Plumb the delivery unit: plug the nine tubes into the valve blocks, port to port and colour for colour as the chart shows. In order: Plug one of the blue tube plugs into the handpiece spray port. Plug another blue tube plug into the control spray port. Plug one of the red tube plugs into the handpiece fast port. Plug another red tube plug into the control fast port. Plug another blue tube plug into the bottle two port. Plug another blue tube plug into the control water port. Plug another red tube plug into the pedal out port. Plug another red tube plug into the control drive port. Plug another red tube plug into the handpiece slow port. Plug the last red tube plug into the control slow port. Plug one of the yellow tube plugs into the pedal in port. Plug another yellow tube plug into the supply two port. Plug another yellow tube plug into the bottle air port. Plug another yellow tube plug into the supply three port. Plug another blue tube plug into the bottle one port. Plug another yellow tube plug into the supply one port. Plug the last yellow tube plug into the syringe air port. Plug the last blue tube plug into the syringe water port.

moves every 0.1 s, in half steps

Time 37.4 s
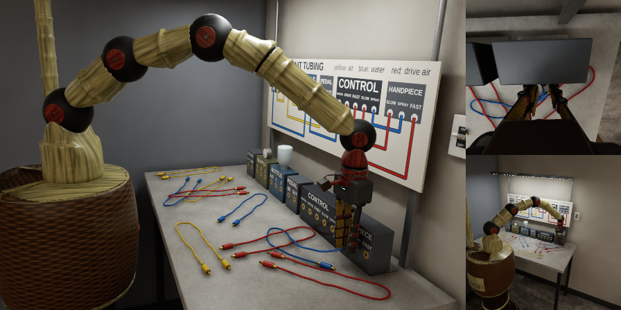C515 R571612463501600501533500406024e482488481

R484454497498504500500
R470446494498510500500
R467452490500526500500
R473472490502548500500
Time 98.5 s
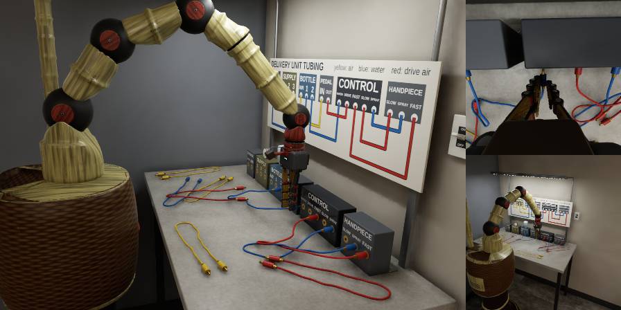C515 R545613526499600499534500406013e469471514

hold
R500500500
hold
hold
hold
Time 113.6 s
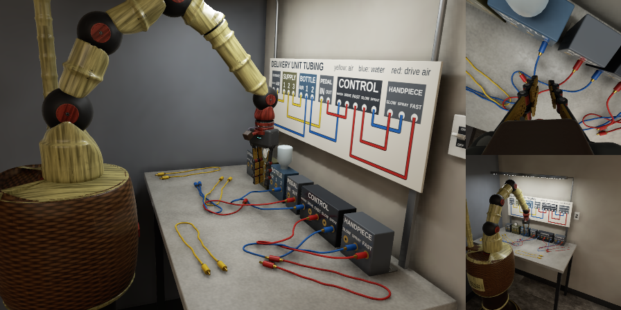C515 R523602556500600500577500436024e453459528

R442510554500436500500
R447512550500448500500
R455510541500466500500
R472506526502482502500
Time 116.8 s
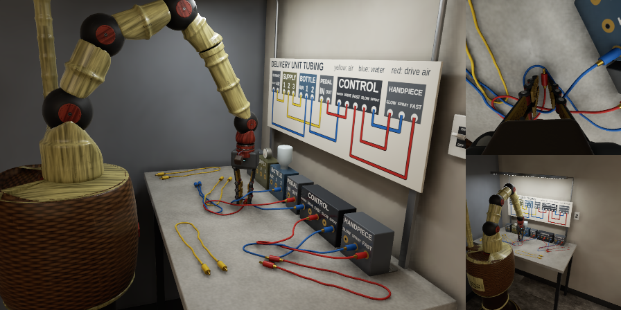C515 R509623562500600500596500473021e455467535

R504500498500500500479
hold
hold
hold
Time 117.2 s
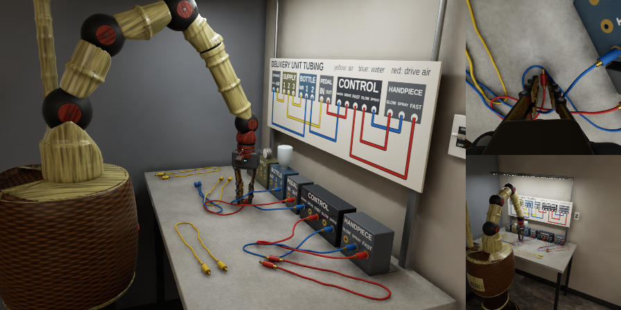C515 R510623562500600500596500473019e456468535

hold
hold
hold
hold
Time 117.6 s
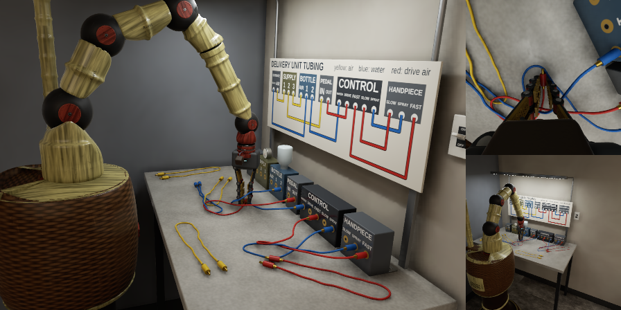C515 R510624562500600500596500473013e456468535

hold
hold
hold
hold
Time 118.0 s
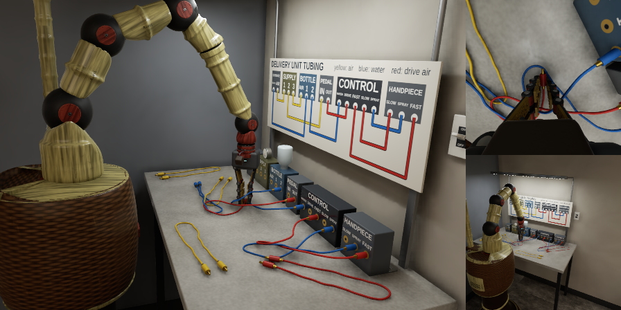C515 R510624562500600500596500473013e456468535

R498476498
R498452498
R500424498500508500500
R501412490500516500500
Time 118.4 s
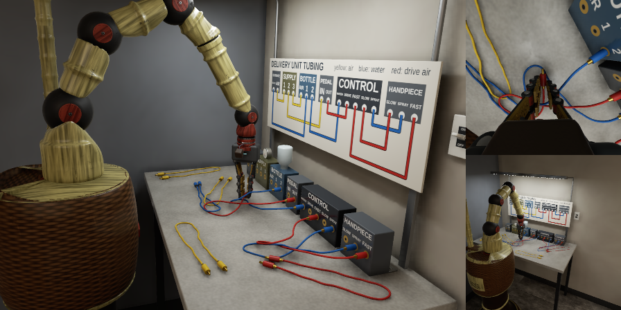C515 R510615562501600500596499471013e452462533

R518416467502526500500
R532436440502536502500
R544462417500544502500
R552482406500548500500
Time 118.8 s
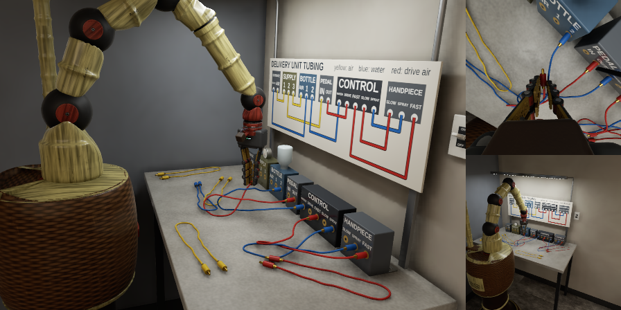C515 R516602552500600501586500448013e449455525

R553490402500550500500
R551492402500552498500
R551490402498550498500
R552492404498548498500
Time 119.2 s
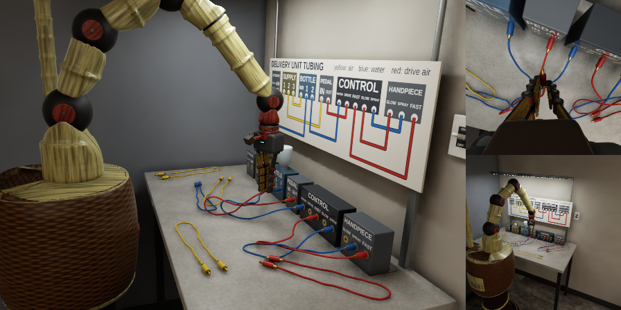C515 R528601531501600501561501420013e454457515

R556500408500544498500
R557514418500540498500
R555530448498530498500
R547544479498518498500
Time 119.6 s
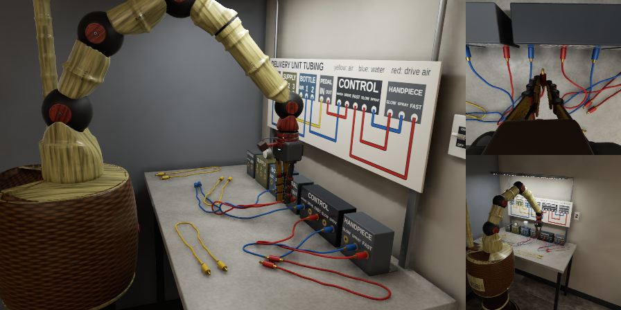C515 R540604515501600501535501406013e462463507

R534546500498508498500
R525536508
R519522509
R513512507
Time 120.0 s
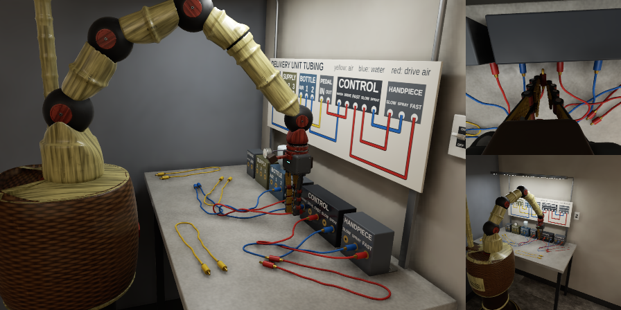C515 R547612516502600500532500405013e469470508

R508504503
hold
hold
hold
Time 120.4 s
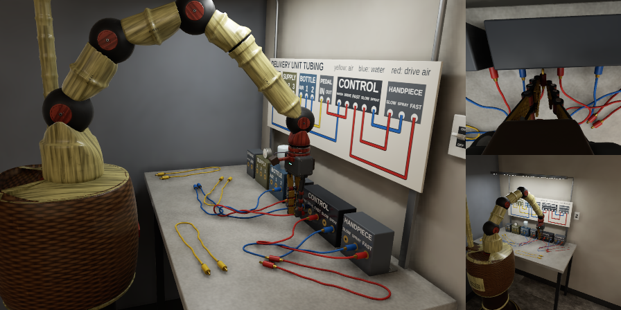C515 R548613516502600500532500405013e470471508

hold
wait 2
R504496506
R511496509500498502500
R515494509
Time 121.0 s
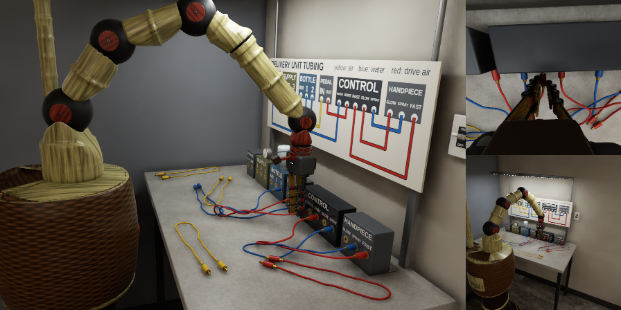C515 R550613517501600500533500405013e471472509

R517494507
R516494505
R517496507
R521496509
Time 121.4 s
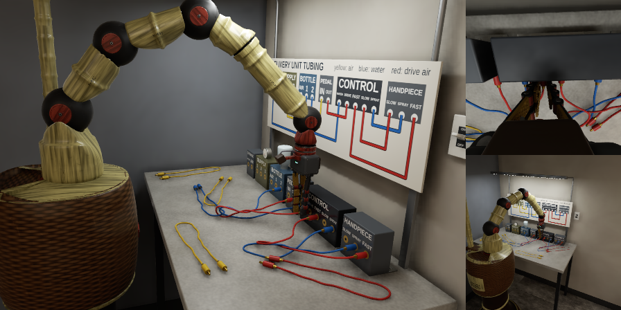C515 R552613518500600500533500405013e473475509

R525496510
R525496508
R514496505
R504496502
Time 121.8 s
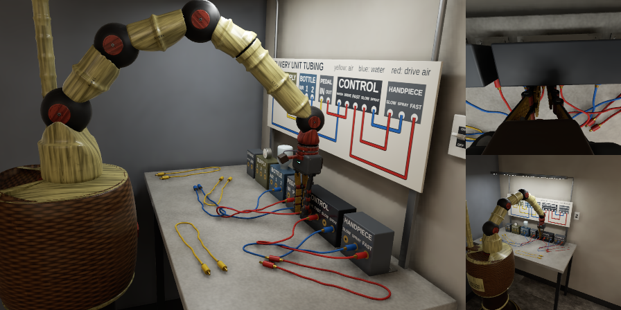C515 R553613519499600500533500405013e474477510

R496498500
R494498500
hold
R496496500
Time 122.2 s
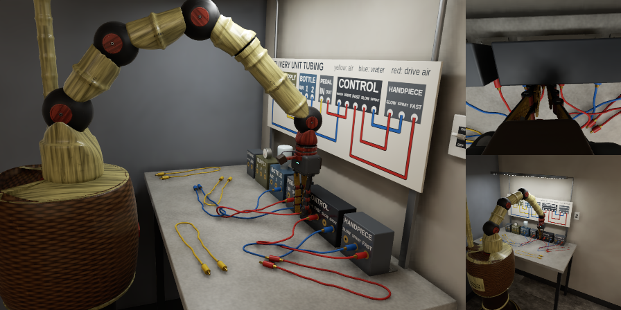C515 R553613519501600500533500405013e473475510

hold
hold
hold
Re516504505
hold
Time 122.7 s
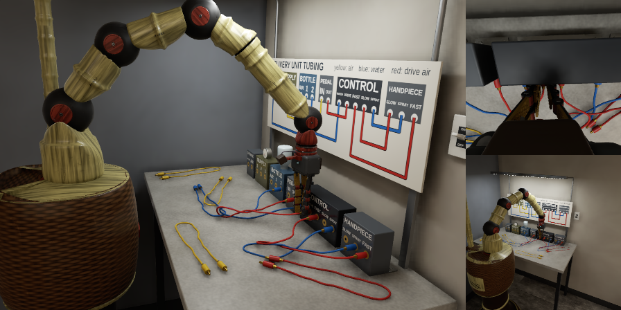C515 R553613519501600500533500405013e473474510

hold
hold
R496496500500500500511
hold
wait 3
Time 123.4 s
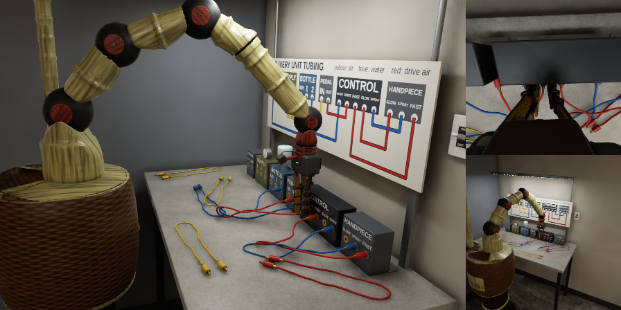C515 R553613519501600500533500405017e473474510

hold
hold
hold
R496486498
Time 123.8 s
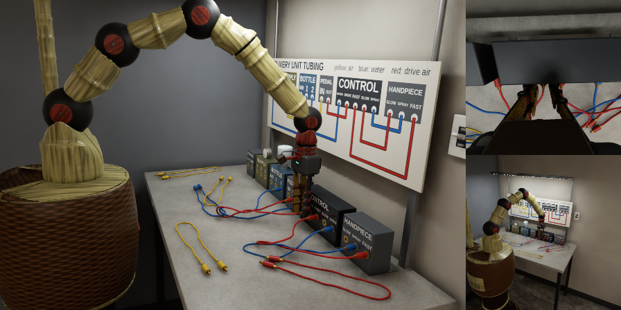C515 R553613519501600500533500405024e473474510

R492466497
R479448491
R463442483500498500500
R452454469500480500500
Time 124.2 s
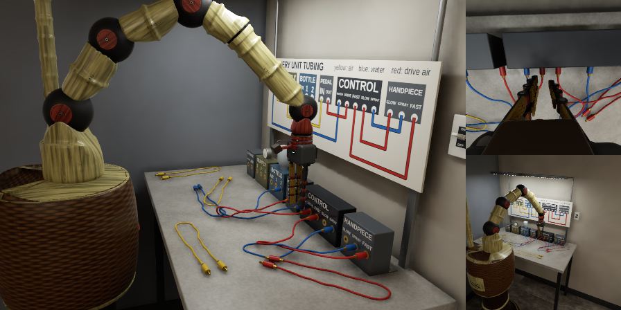C515 R548603516501600501535500406024e468467508

R455472453500452500500
R460490445498432502500
R468496448498424502500
R475498454498422502500
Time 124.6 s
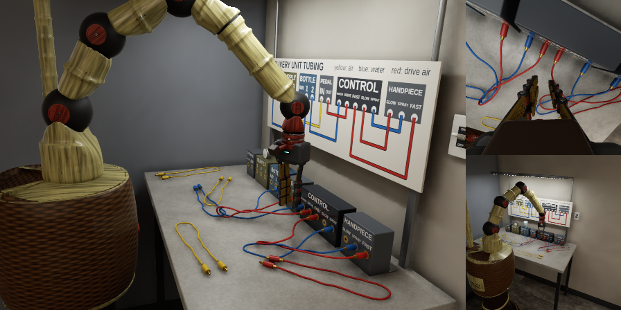C515 R540601505501600501575500434024e462461503

R475496456498422500500
R475496458498422500500
R475498460500422500500
R479498461500422500500
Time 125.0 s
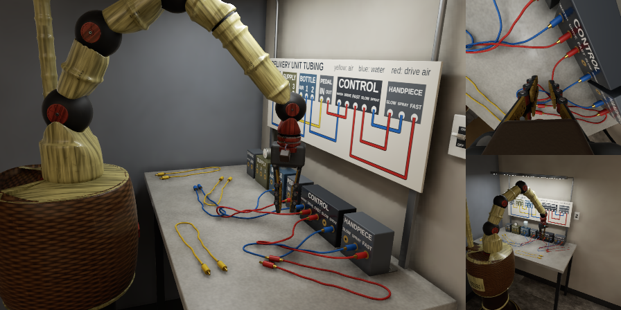C515 R536602496500600501599500486024e460459498

R477500461498422500500
R477500461498424500500
R477500461498424500500
R477502459498422500500
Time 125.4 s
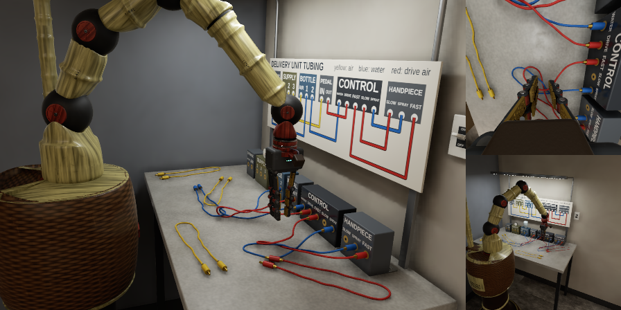C515 R532602487500600500591500541024e458458494

R475504458498422500500
R475506456500424500500
R475504452500424498500
R473506452500434498500
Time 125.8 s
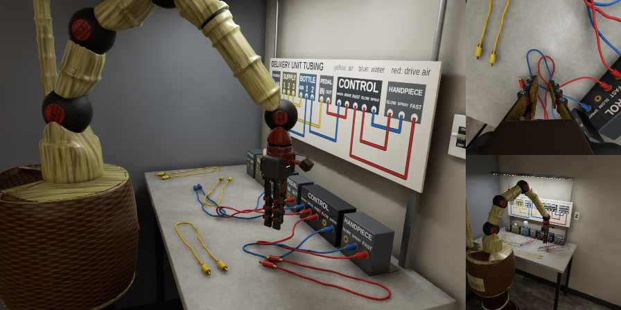C515 R527604477500600501555499583024e456458489

R473506454498452500500
R480504467498470500500
R489500485
hold
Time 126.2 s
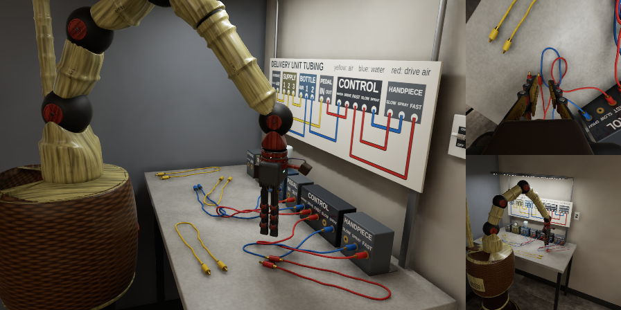C515 R523605471500600500539500592024e455457486

hold
hold
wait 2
R498496502
R498496504
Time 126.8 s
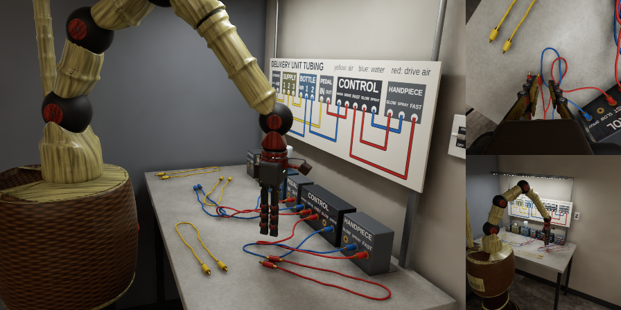C515 R524605472500600500539500592024e455457486

hold
hold
hold
R507508491500500500497
R521520483
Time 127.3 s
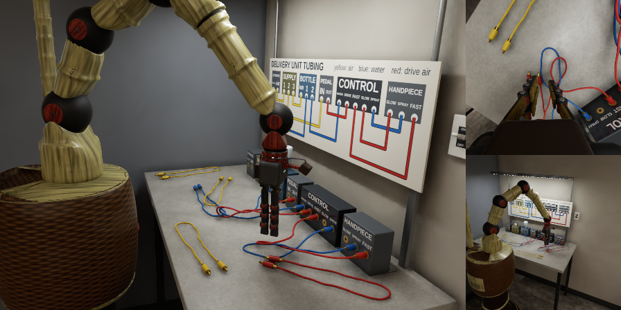C515 R524606471500600500539500592024e456458485

R536534473
R544540471
R536546473
R523544482
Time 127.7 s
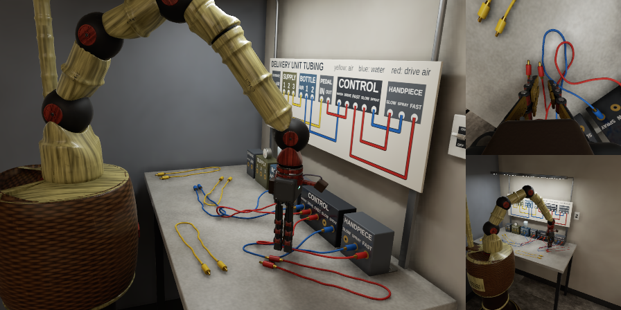C515 R533615466499600500539500592021e464468481

R509538491
R500528500
R492518503
R486512505
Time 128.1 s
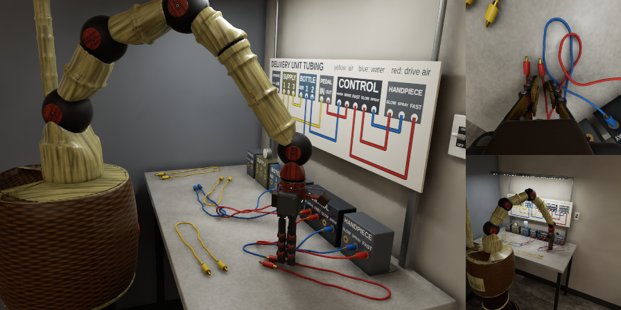C515 R534622465500600500539500592021e468473480

R480504507
R477498510
R477496510
R480496507
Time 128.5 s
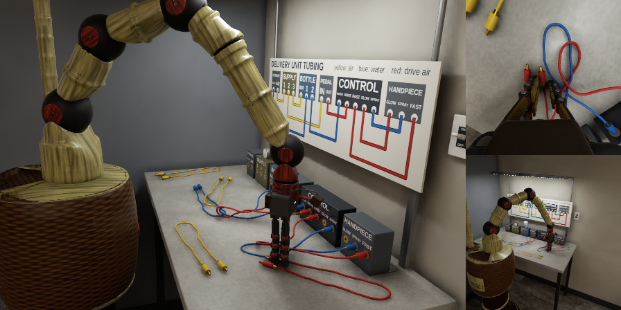C515 R530623466500600500539500592021e466471481

R488498505
R494498502
hold
hold
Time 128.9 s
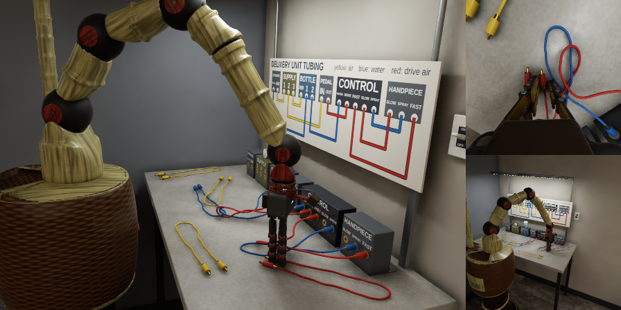C515 R529623466500600500539500592021e466471481

hold
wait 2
R496500500
R496502500500500500479
Re518506499
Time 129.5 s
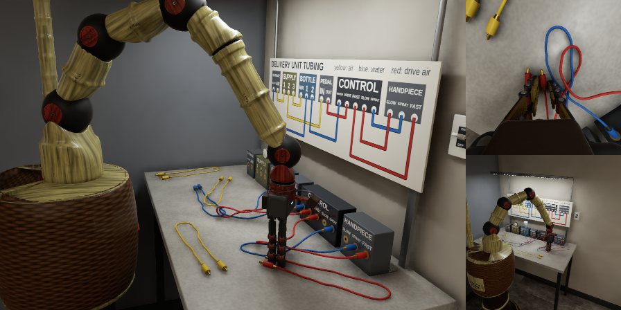C515 R529624466500600500539500592021e466471481

R498498502
hold
hold
hold
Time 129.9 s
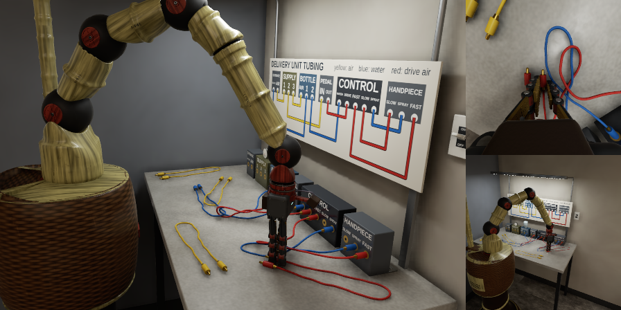C515 R529624466500600500539500592013e467471481

hold
hold
hold
hold
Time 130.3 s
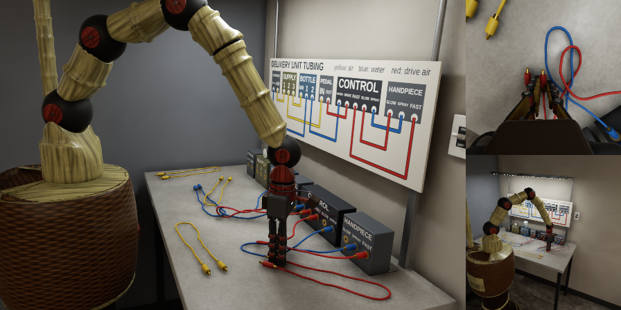C515 R529624466500600500539500592012e467471481

hold
hold
R498476500
R498454500500502500500
R498434500500522500500
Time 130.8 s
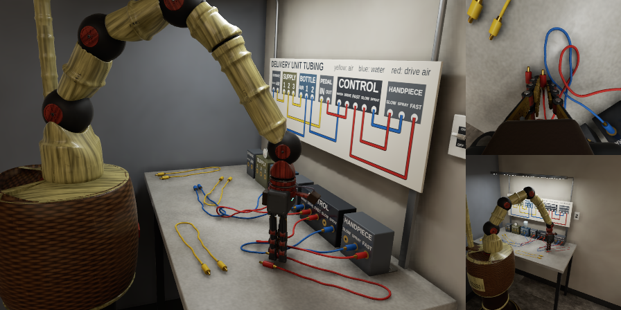C515 R529620466500600500540500592012e465468481

R498432502500546500500
R506438502500564500500
R512450503500572502500
R520462503500576502500
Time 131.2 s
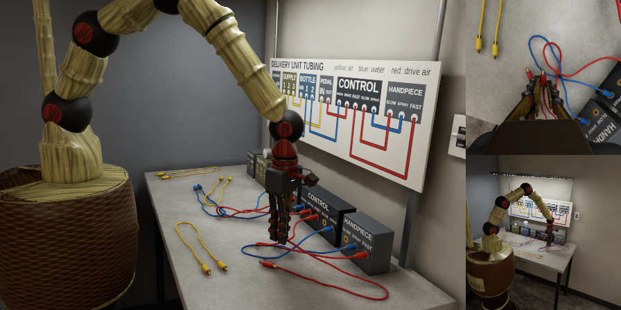C515 R530608467500600500574500567012e460462483

R528470502500578500500
R532478502500578500500
R532482504500578500500
R532486504500578498500
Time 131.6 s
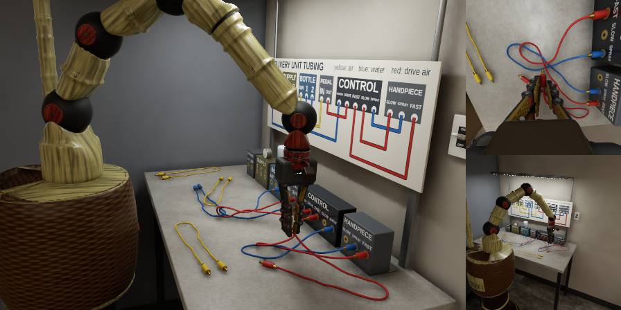C515 R537603467499600500599501516012e462463483

R532490504500578498500
R532492504500578500500
R536494504500578500500
R536498504500578498500
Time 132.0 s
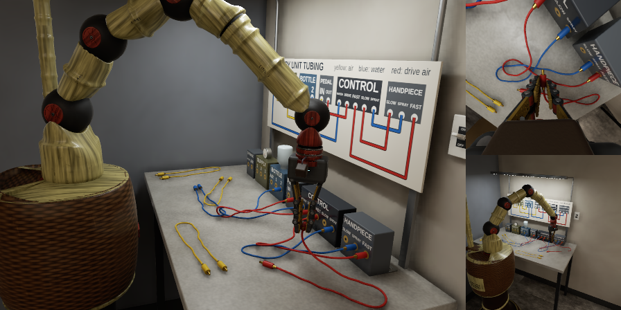C515 R545602467499600500591501459012e465466484

R536500506500578498500
R538502505500578498500
R541510507500574498500
R539524507500564500500
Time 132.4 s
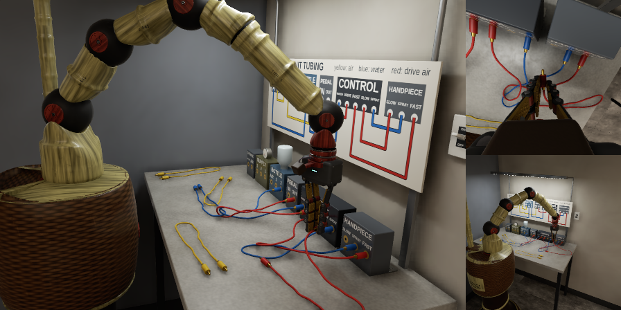C515 R554604469500600500555500417012e470471484

R537532510500552500500
R531534510500530498500
R523530510
R517522509500502498500
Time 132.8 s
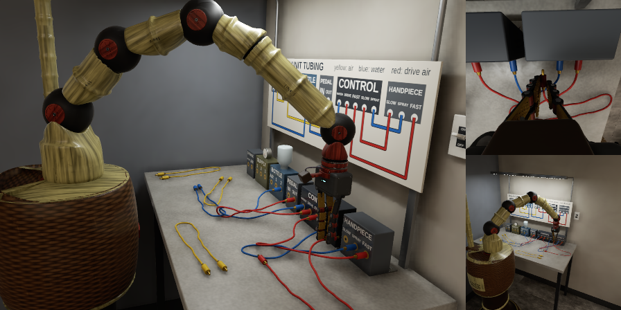C515 R561612470499600500534500406012e477480485

R515512507
R506506506
hold
hold
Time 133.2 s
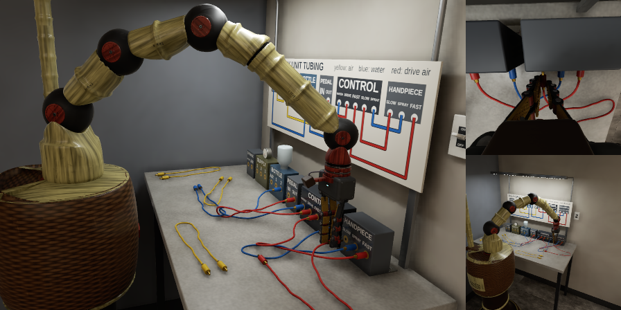C515 R563614471500600500533500406012e479482485

hold
R498496500
hold
hold
hold
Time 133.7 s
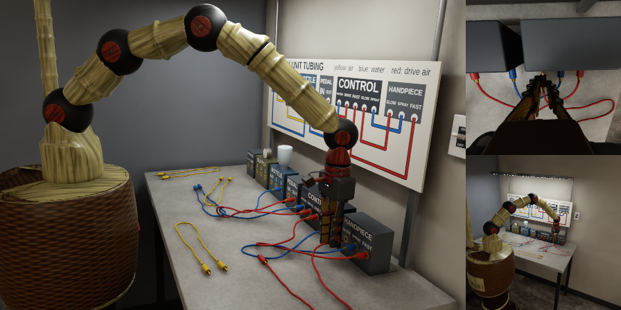C515 R563614471500600500533500406012e479482485

R502494504
R509492507502502498500
R513492509
R515492509
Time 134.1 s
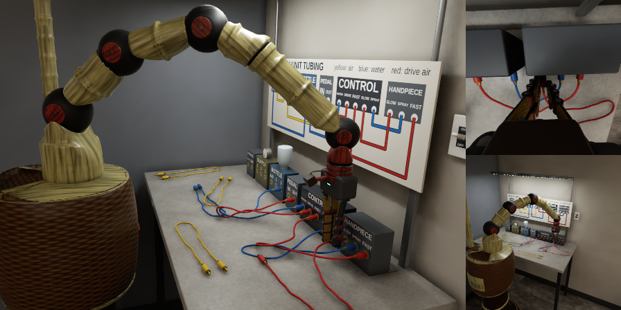C515 R565614472500600501532500405012e479483485

R515492507
R519494507
R522494506
R525494508
